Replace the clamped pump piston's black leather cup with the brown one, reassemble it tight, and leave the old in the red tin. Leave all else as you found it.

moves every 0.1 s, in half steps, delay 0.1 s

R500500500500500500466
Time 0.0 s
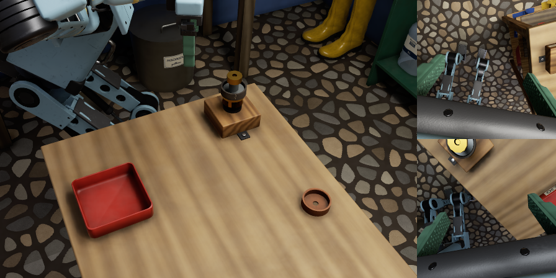C545 R494637451500600501495501400110e428598414 L524630526500600500495500400110e511595599

R504500501500522500500
R510500501500556500500
R514502502500588500500e492452533
R518504504498606499500e490440543
R518504504498614499500e492436550
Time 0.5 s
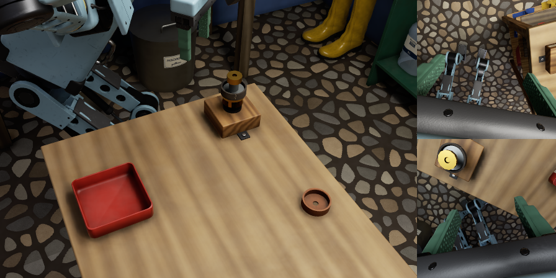C545 R496637451500600500450501413076e427592417 L524630526500600500495500400110e511595599

R518504504500616500500e497438556
R518504502501616498500e499440561
R518504502499616497500e505442564
R518504504498612499500e511456552
R518504504498608499500e517480524
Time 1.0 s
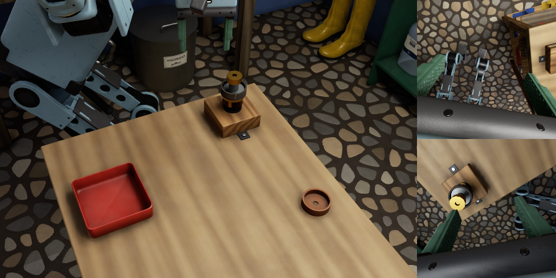C545 R502638452500600499401500513076e428573435 L524630526500600500495500400110e511595599

R518506504501604498500e518496502
R516506503501600498500e516502495
R514506502500600500500e518498502
R516504503498602499500e518496504
R518504504498602499500e517496505
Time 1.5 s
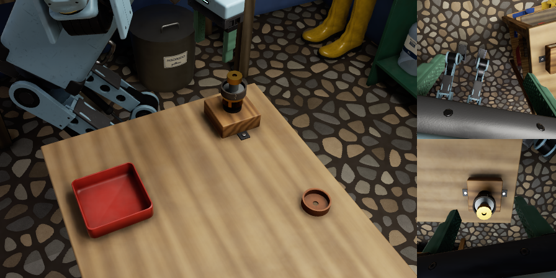C545 R506640453500600500453500588076e433572436 L524630526500600500495500400110e511595599

R516506503499602497500e518498504
R516506503499602497500e517500499
R516506503500600500500e518502497
R516506503500600500500e519500500
R516506503498602499500e517500499
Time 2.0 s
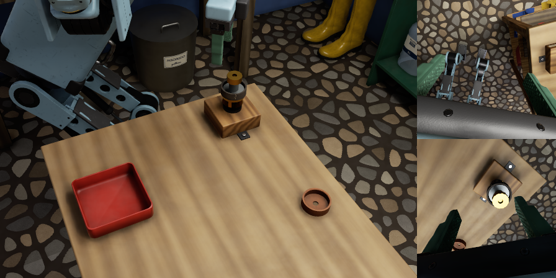C545 R511641454499600500543500590076e437572437 L524630526500600500495500400110e511595599

R516506503499602497500e516498503
R516508503501602498500e516500503
R516506503500602500500e517498505
R516508503498600499500e518500504
R514506502498592499500e514506494
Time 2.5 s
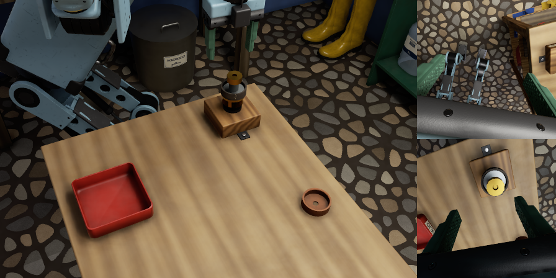C545 R515643454500600500596500527076e441571437 L524630526500600500495500400110e511595599

R512506502500580500500e514514481
R508504501500556500500e511516480
R504502501500526500500e504508489
hold
R500500500
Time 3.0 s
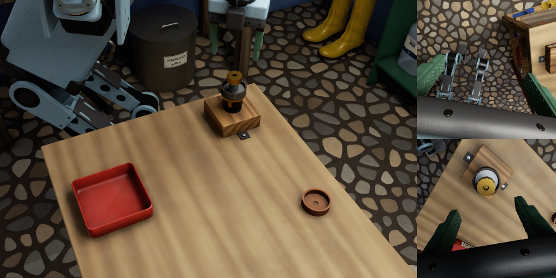C545 R517644455500600500597500476076e444574435 L524630526500600500495500400110e511595599

hold
R501516503500506500476e504508493
R505542512498514499500e519520481
R506562514498516499500e527532467
R503570509500510500500e528544459
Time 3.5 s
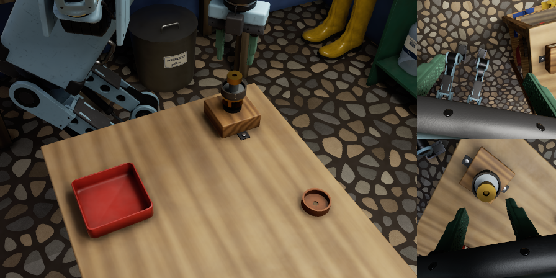C545 R518651457500600499595500469052e448578431 L524630526500600500495500400110e511595599

R501562504503504499500e522540465
R499546502e515524480
R499528502e509510492
Re505504497
hold
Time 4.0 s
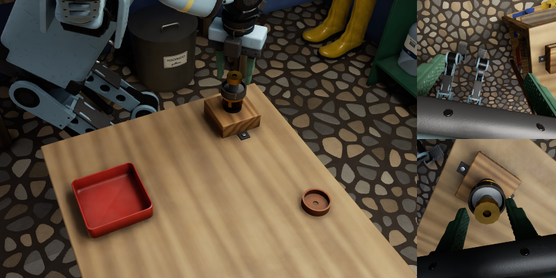C545 R518662457500600500594500467052e451583426 L524630526500600500495500400110e511595599

hold
R500500500500500500460
R500500500500500500460
R500500500500500500460
R500500500500500500462
hold
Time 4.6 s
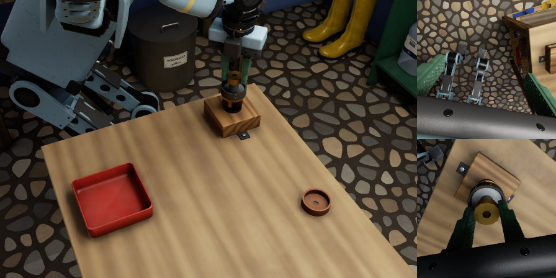C545 R518662457500600500594500467032e452584426 L524630526500600500495500400110e511595599

hold
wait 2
R500500500499452502500
R500500500499404502500
R500500500500384500500
R500500500502382501500
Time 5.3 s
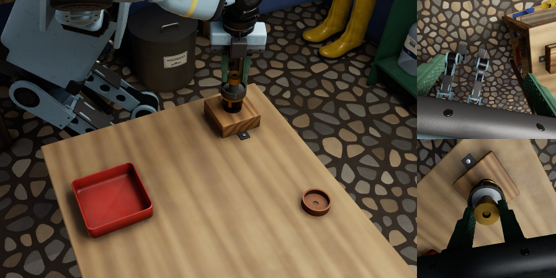C545 R518662457500600500599500512032e452587423 L524630526500600500495500400110e511595599

R500500500501382503500e507542473
R500500500499382502500
R502500501499382502500
R502500501499382502500
R502500501499382502500
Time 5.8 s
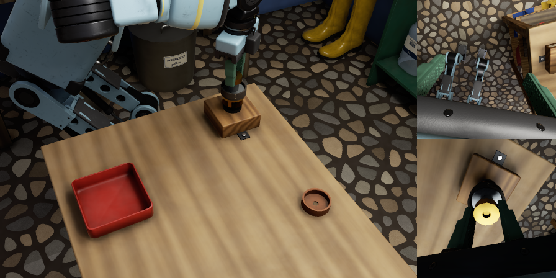C545 R518662457500600500535500594032e453597416 L524630526500600500495500400110e511595599

R502500501501382503500
R502500501502382501500
R502500501502382501500e506526487
R501500503502382501500
R501500503502382501500
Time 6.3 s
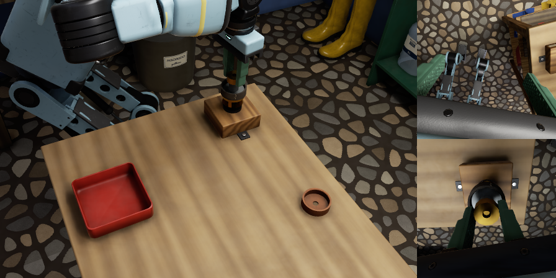C545 R518662457500600499426501567032e455604413 L524630526500600500495500400110e511595599

R501500503502382501500
R501500503501382503500
R501500503501382503500e508520494
R501500503501382503500
R501500503501382503500
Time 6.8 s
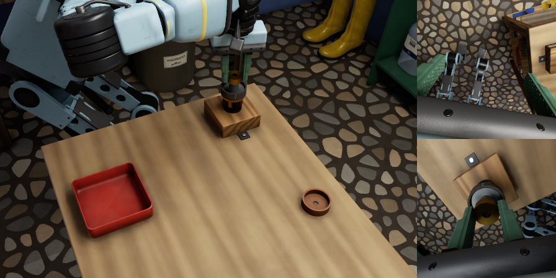C545 R518662457501600500406501465032e456609411 L524630526500600500495500400110e511595599

R501500503501382503500
R501500503501382503500
R499500502499382502500
R499500502499382502500
R499500502499390502500e509512499
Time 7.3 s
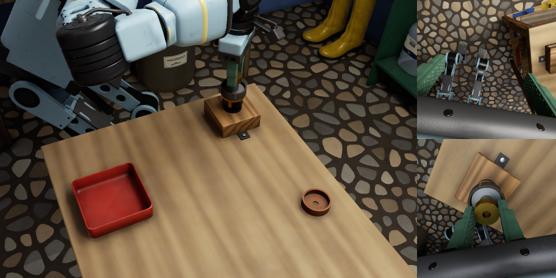C545 R518662457501600500487501401032e456611410 L524630526500600500495500400110e511595599

R499500502499430502500
R499500502499474502500
hold
hold
R499500502499500502511
hold
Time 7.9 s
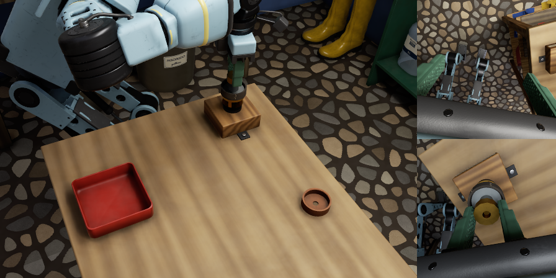C545 R518662457501600500518500402032e457613410 L524630526500600500495500400110e511595599

hold
hold
R501500498500508500500
R501500498500548500500
R500500500498592499500
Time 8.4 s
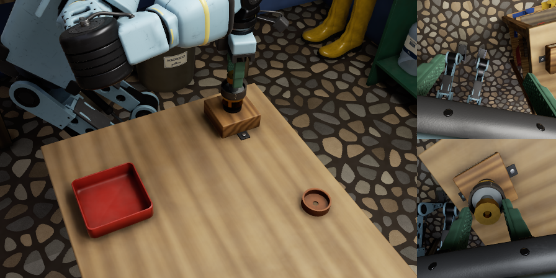C545 R518662457500600500512500401043e457612410 L524630526500600500495500400110e511595599

R499500502498614499500
R500500500501618498500
R500500500501618498500
R500500500500618500500e499492504
R500500500500618500500
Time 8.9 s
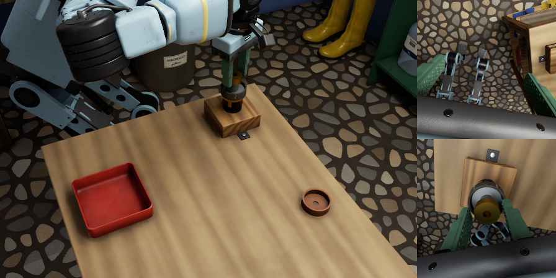C545 R518662457500600500427500431043e456609411 L524630526500600500495500400110e511595599

R500500500500618500500
R500498500498618499500
R500500500498618499500e497488503
R500500500499618497500
R500502500501618498500
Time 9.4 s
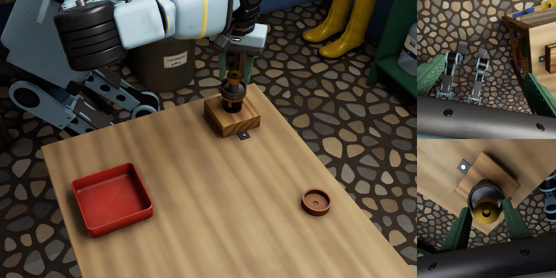C545 R518662457500600500410500543043e455605412 L524630526500600500495500400110e511595599

R500500500500616500500
R500500500500618500500
R500500500498618499500
R500500500498618499500e495480509
R498498499500618500500
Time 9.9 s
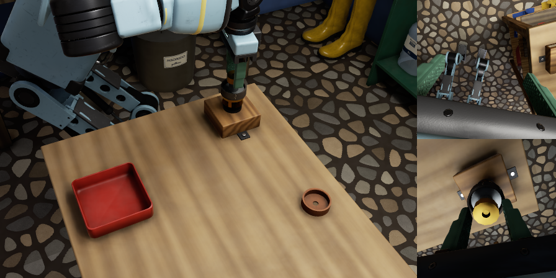C545 R518662457500600500496500600043e454599415 L524630526500600500495500400110e511595599

R500500500501618498500
R501500498498616499500
R500500500498616499500
R500500500498618499500e494470519
R498500499500618500500
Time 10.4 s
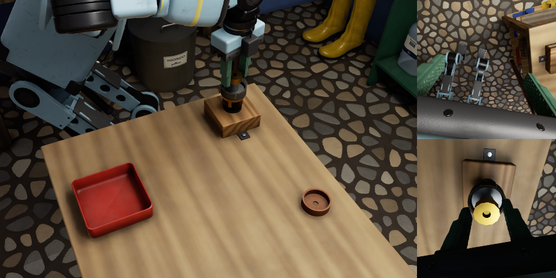C545 R518662457500600500587500550043e452591420 L524630526500600500495500400110e511595599

R498500499500618500500
R500498500498610499500
R500498500498570499500
R500500500500526500500
hold
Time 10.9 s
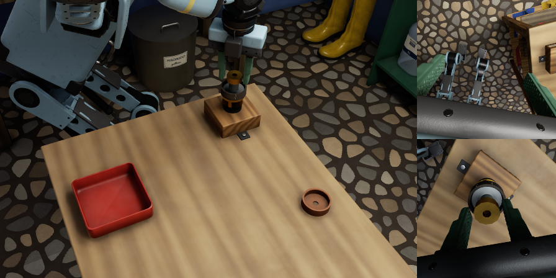C545 R518662457500600499595500468043e451584425 L524630526500600500495500400110e511595599

hold
R500500500500498500460
R502500501500500500460
R500500500500500500466
hold
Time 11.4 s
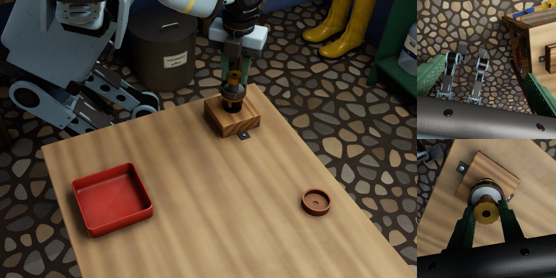C545 R518662457500600500594500467032e452584425 L524630526500600500495500400110e511595599

R499500502500492500500
R499500502500452500500
R499500502502408501500
R499500502502386501500
R499500502502380501500
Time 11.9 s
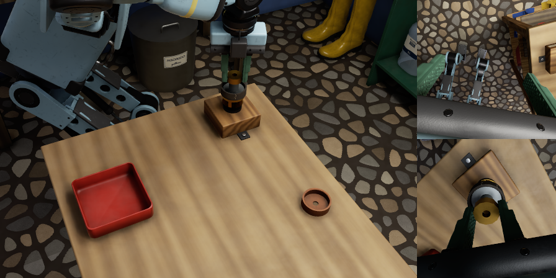C545 R518662457500600500598500522032e452589421 L524630526500600500495500400110e511595599

R499500502501380503500e507542471
R499500502501382503500
R499500502501382503500
R499500502501382503500
R497500501501382503500
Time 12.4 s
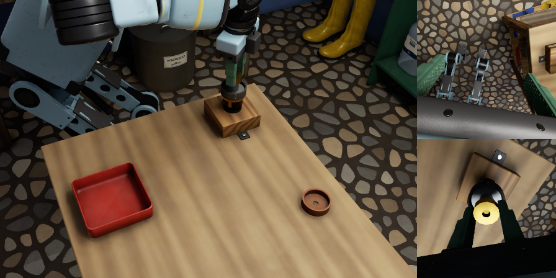C545 R518662457500600500525500597032e453599415 L524630526500600500495500400110e511595599

R498500499501382503500
R498500499499382502500
R498500499499382502500
R500500500501382503500e507524490
R500500500501382503500
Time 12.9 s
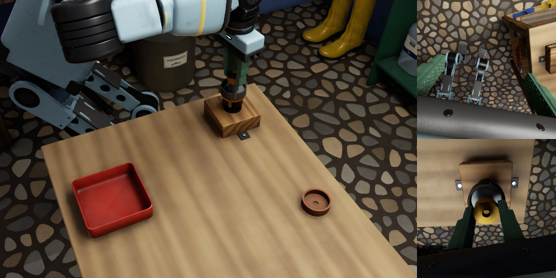C545 R518662457500600500426500567032e455604413 L524630526500600500495500400110e511595599

R500500500501382503500
R500500500501382503500
R500500500501382503500
R500500500501382503500
R501500498499382502500
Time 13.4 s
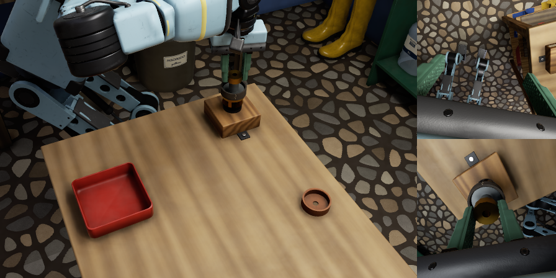C545 R518662457501600500403501475032e455608411 L524630526500600500495500400110e511595599

R501500498499382502500e506514496
R501500498499382502500
R500500500499382502500
R502500501499382502500
R502500501499390502500e507510498
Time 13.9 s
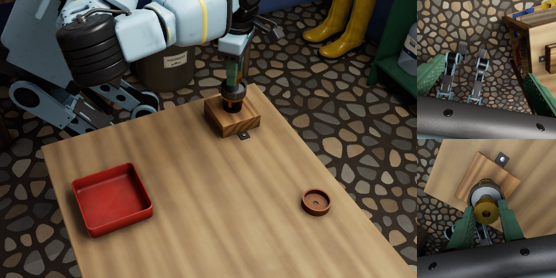C545 R517662457501600500477501403032e456611410 L524630526500600500495500400110e511595599

R502500501499430502500
hold
hold
hold
R502500501500500500511
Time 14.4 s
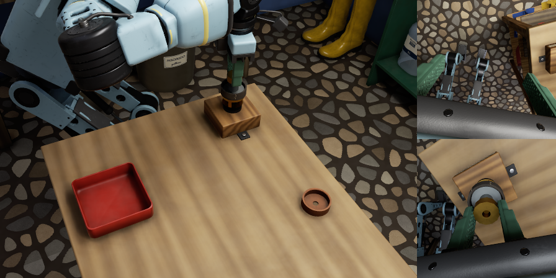C545 R517662457500600500519500402032e457613410 L524630526500600500495500400110e511595599

hold
hold
hold
R498500499498526499500
R500500500498572499500
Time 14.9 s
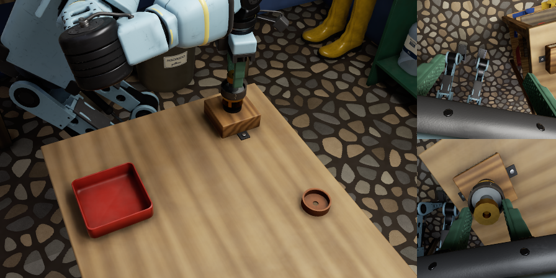C545 R518662457500600500517500401043e457612410 L524630526500600500495500400110e511595599

R500500500500606500500
R500500500500618500500
R500500500500618500500e497494501
R500500500501618498500
R500500500500618500500
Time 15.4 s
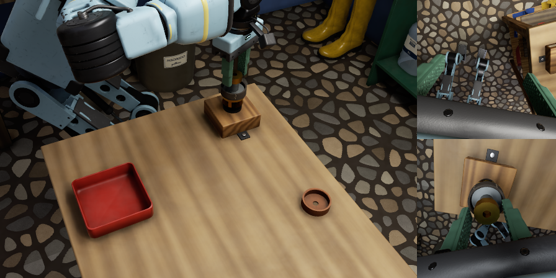C545 R518662457500600500428500431043e456610411 L524630526500600500495500400110e511595599

R500500500498618499500
R500500500498618499500
R500500500501618498500
R500500500501618498500e497492503
R500500500500618500500
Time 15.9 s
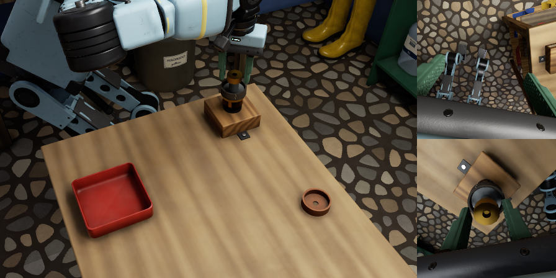C545 R518662457500600500410500543043e455606412 L524630526500600500495500400110e511595599

R500500500500618500500
R500498500498618499500
R499500502498618499500
R500500500498618499500e494482506
R500500500501618498500
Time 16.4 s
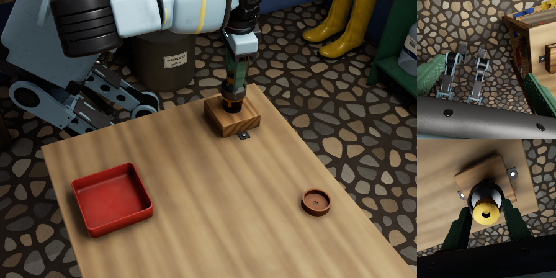C545 R518662457500600500496500600043e454600414 L524630526500600500495500400110e511595599

R500500500500618500500
R500500500498618499500
R500500500498616499500
R500498500500616500500
R500500500500618500500e494470519
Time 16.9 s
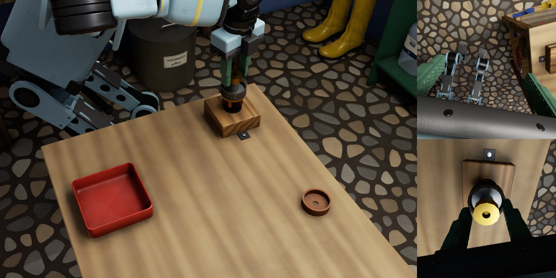C545 R518662457500600500581500559043e453594418 L524630526500600500495500400110e511595599

R500500500498618499500
R498500499498618499500
R500498500500592500500
R500500500500546500500
hold
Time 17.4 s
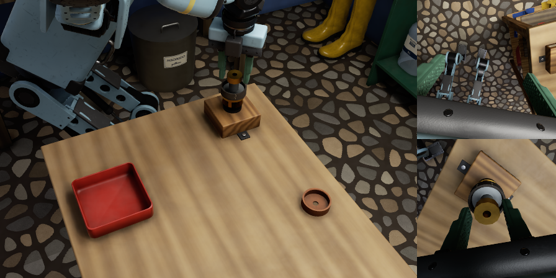C545 R518662457500600500594500467043e452585425 L524630526500600500495500400110e511595599

hold
hold
R500500500500498500460
R500500500500500500460
R500500500500500500460
R500500500500500500490
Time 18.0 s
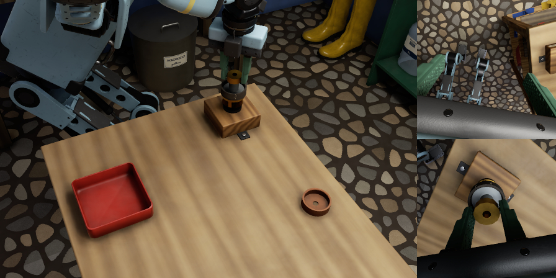C545 R518662457500600500594500467033e452585425 L524630526500600500495500400110e511595599

R500500500500474500490
R500500500500428500490
R500500500502394501500
R500500500502384501500e506544468
R500500500502382501500
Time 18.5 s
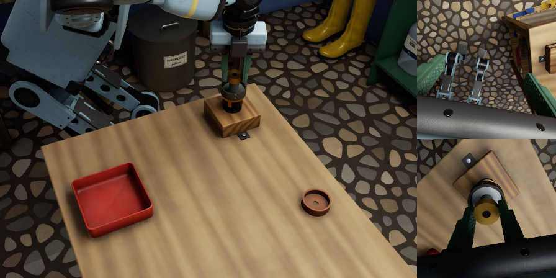C545 R518662457500600500599500512032e452589421 L524630526500600500495500400110e511595599

R500500500502382501500
R500500500502382501500
R500500500501382503500
R500500500501382503500
R500500500499382502500e507528485
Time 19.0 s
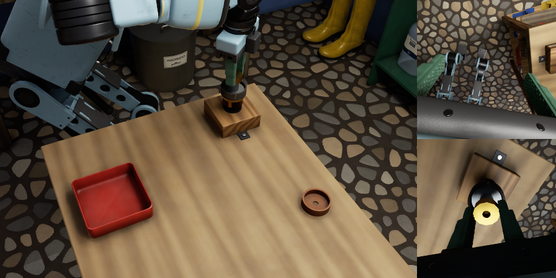C545 R518662457500600500525500597032e454599415 L524630526500600500495500400110e511595599

R500500500500382500500
R500500500502382501500
R500500500499382502500
R500500500499382502500
R500500500501382503500
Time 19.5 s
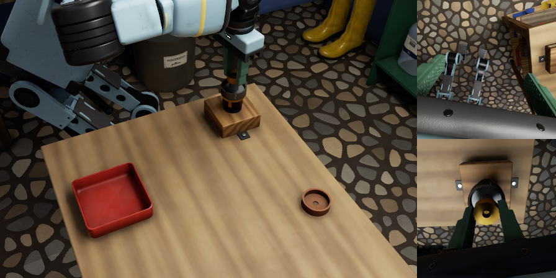C545 R518662457500600500426501567032e455605412 L524630526500600500495500400110e511595599

R500500500501382503500
R500500500501382503500e506518494
R500500500501382503500
R500498500501382503500
R500498500499382502500
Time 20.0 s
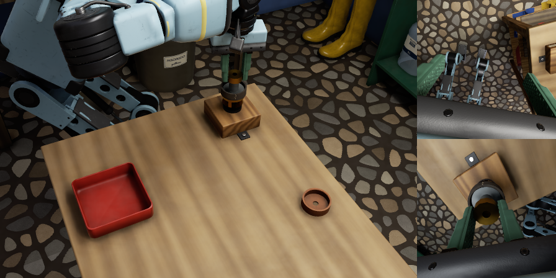C545 R518661457501600500403501475032e456608411 L524630526500600500495500400110e511595599

R500500500499382502500
R500498500499382502500e508516496
R500498500499382502500
R500498500499382502500
R500500500499408502500
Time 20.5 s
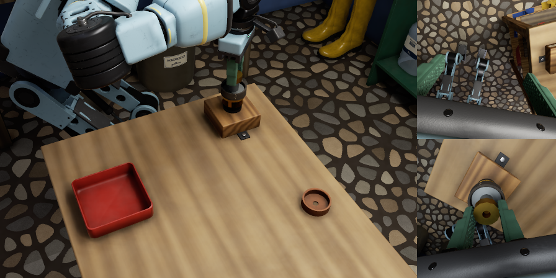C545 R518661457501600501477501403032e456612410 L524630526500600500495500400110e511595599

R500500500497454501500
hold
hold
R500500500499500502511
hold
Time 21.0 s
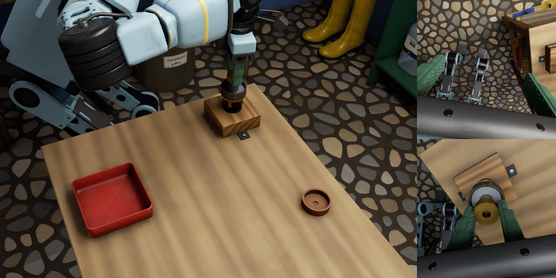C545 R518661457500600501519501402032e457613410 L524630526500600500495500400110e511595599

hold
R500500500498500499500
R500500500498508499500
R500500500500548500500
R500500500500592500500
